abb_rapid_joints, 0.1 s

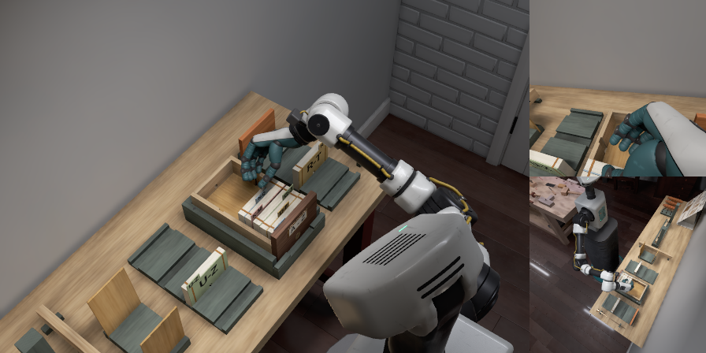R joints 20 47 96 81 -73 24, 516 -328 1041, -6 70 -71, 100 0 -8, 25, tips 15 26 124, 21 67 126, 3 67 125, -12 67 122, -28 70 110. Torso joints 416. Base. Camera -86 311 2123, 42 -47 -78, -79 -61 -6
MoveAbsJ [20.5,46.5,95.8,80.7,-72.9,23.5], vmax, fine, tool0;
g_MoveTo 25.4;
Set_thumb [15.2,26.5,124.3];
Set_index [20.9,66.7,125.7];
Set_middle [3.5,67.0,125.3];
Set_ring [-12.2,67.1,121.6];
Set_little [-27.9,69.7,109.6];
Set_torso [416.2];
Set_base [0.0,0.0,0.0];

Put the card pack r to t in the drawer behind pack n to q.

MoveAbsJ [14.2,56.9,94.9,88.9,-61.2,22.5], vmax, fine, tool0;
g_MoveTo 25.6;
Set_thumb [15.0,26.2,124.2];
Set_middle [3.4,66.8,125.3];
Set_ring [-12.2,67.8,121.9];
Set_little [-27.9,69.9,109.6];
